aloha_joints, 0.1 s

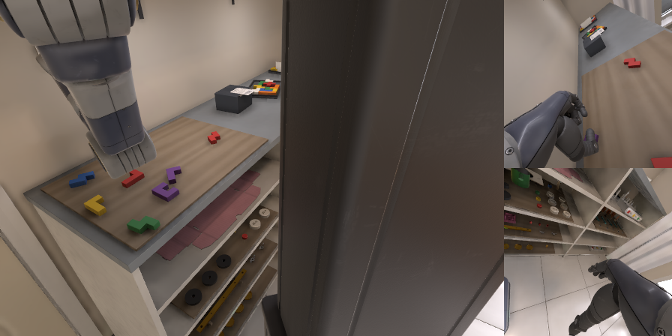R joints -24 17 143 51 25 -59 -136, 220 -330 625, 0 0 -100, 100 1 0, 96, tips 15 -12 123, 21 106 124, 4 106 125, -13 107 122, -28 104 102. L joints 17 38 12 69 23 -85 -54, 582 325 984, 0 0 -100, -87 49 0, 14, tips 17 -26 106, 17 -67 108, 7 -44 74, -10 -40 66, -22 -39 60. Torso joints 717. Base. Camera -234 119 1327, 81 -16 -56, -22 -98 -4
[0.294, 0.663, 0.208, 1.207, 0.400, -1.489, -0.949, 0.15, 0.017, -0.026, 0.106, 0.017, -0.067, 0.108, 0.007, -0.044, 0.074, -0.010, -0.040, 0.066, -0.022, -0.039, 0.060, -0.422, 0.303, 2.498, 0.893, 0.439, -1.027, -2.376, 1.00, 0.015, -0.012, 0.123, 0.021, 0.106, 0.124, 0.004, 0.106, 0.125, -0.013, 0.107, 0.122, -0.028, 0.104, 0.102, 0.717, 0.000, 0.000, 0.000]

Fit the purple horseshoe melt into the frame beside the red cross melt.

[0.293, 0.663, 0.207, 1.206, 0.398, -1.488, -0.947, 0.15, 0.017, -0.026, 0.106, 0.017, -0.067, 0.108, 0.007, -0.044, 0.074, -0.010, -0.040, 0.066, -0.021, -0.039, 0.060, -0.420, 0.301, 2.491, 0.890, 0.439, -1.025, -2.372, 1.00, 0.015, -0.012, 0.123, 0.021, 0.106, 0.124, 0.004, 0.106, 0.125, -0.013, 0.107, 0.122, -0.028, 0.104, 0.102, 0.717, -0.007, 0.006, 0.000]
